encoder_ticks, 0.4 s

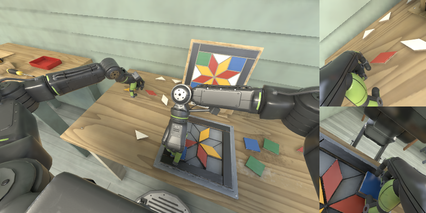R joints 94 5 -104 92 131 -86 -97, 296 20 23, 0 -11 -99, -100 2 0, 30, tips 15 16 110, 16 77 109, 7 45 62, -10 43 56, -22 42 51. L joints 80 66 -83 100 71 -54 35, 539 305 36, -2 -12 -99, -99 11 1, 27, tips 16 -18 107, 16 -76 108, 6 -43 74, -10 -40 66, -22 -40 59. Torso joints 347. Base. Camera 98 29 475, 64 22 -73, 33 -94 0
3121,2110,867,3093,3533,1067,947,30,15,16,110,16,77,109,7,45,62,-10,43,56,-22,42,51,2956,2795,1103,3189,2856,1436,2452,27,16,-18,107,16,-76,108,6,-43,74,-10,-40,66,-22,-40,59,347,0,0,2048

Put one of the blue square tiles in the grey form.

3121,2104,869,3089,3530,1063,943,14,17,30,107,18,64,105,7,44,63,-10,43,56,-21,42,52,2929,2776,1115,3040,2879,1474,2394,27,16,-18,107,16,-76,107,6,-44,74,-10,-41,66,-21,-39,59,347,0,0,2048
